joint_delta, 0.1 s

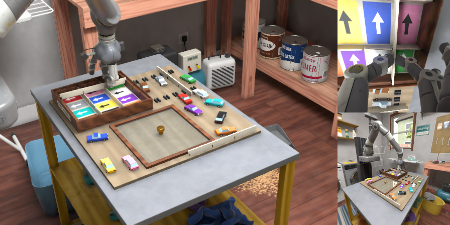R joints 9 44 35 108 -40 41 -58, 566 204 71, -1 13 -99, 2 99 13, 0, tips 0 -10 175, 30 95 176, 0 10 177, -30 95 176. Torso joints 771. Base. Camera -33 -1313 914, 42 74 -52, 86 -51 -4

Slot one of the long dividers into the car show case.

R498504497500499495502500t500525486i500500500m500461475r500500500 B500500500
